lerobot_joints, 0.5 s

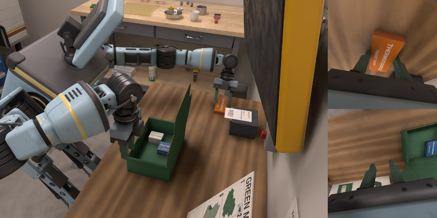R joints 163 51 -106 104 119 -101 51, 458 -276 228, -1 0 -100, -1 100 0, 32. L joints 119 26 -79 20 104 -94 -96, 686 356 19, -1 -40 -92, 100 -2 -1, 54. Torso joints 338. Base. Camera 704 -794 803, -21 77 -60, 96 28 3
{"right_j1.pos": 162.8, "right_j2.pos": 51.4, "right_j3.pos": -105.6, "right_j4.pos": 104.0, "right_j5.pos": 119.0, "right_j6.pos": -101.2, "right_j7.pos": 51.5, "right_grip.pos": 29, "left_j1.pos": 118.9, "left_j2.pos": 26.5, "left_j3.pos": -79.4, "left_j4.pos": 20.3, "left_j5.pos": 103.6, "left_j6.pos": -94.1, "left_j7.pos": -96.4, "left_grip.pos": 49, "t1.pos": 338.4, "forward.pos": 0.0, "left.pos": 0.0, "turn_left.pos": 0.0}

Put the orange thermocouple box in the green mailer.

{"right_j1.pos": 162.8, "right_j2.pos": 51.3, "right_j3.pos": -105.6, "right_j4.pos": 104.0, "right_j5.pos": 119.0, "right_j6.pos": -101.2, "right_j7.pos": 51.5, "right_grip.pos": 29, "left_j1.pos": 121.1, "left_j2.pos": 30.0, "left_j3.pos": -78.1, "left_j4.pos": 28.0, "left_j5.pos": 103.1, "left_j6.pos": -95.9, "left_j7.pos": -90.1, "left_grip.pos": 47, "t1.pos": 338.4, "forward.pos": 0.0, "left.pos": -0.1, "turn_left.pos": 0.0}
